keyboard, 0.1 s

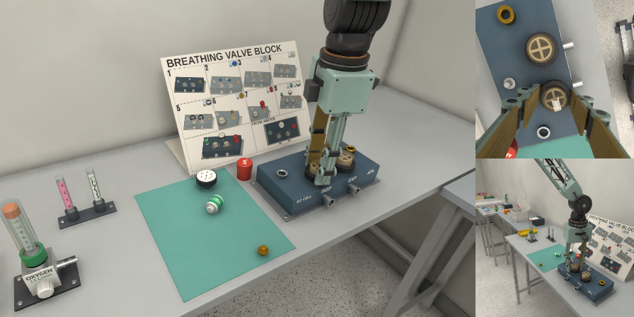R 204 429 591, 0 100 0, 12 0 -99, 56. Base. Camera 512, 2 57 82, 100 -4 0

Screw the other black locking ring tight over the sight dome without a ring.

> e9 x7
